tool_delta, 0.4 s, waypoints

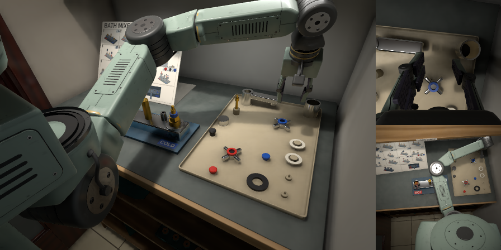R 285 319 552, 14 94 31, 91 1 -42, 49. Base. Camera 403, -5 59 81, 100 9 0

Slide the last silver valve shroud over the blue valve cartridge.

R524564508497503506500
